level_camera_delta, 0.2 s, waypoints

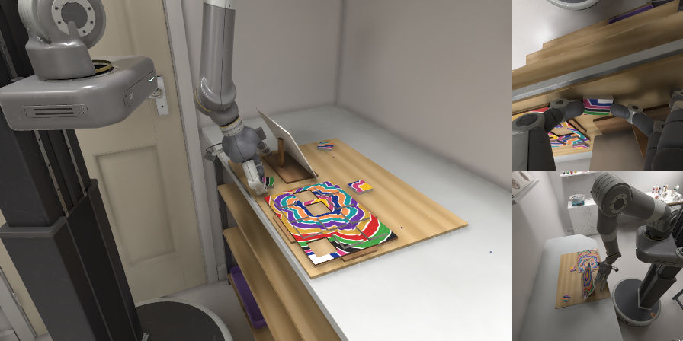R -5 489 828, 37 92 8, -3 -8 100, 40, tips 0 -33 158, 30 121 160, 0 30 160, -30 120 161. Base. Camera 1369, -2 48 88, 100 4 0

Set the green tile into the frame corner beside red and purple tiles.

R500488496500499500485t500502500i500492506m500497499r500495504 B500500500
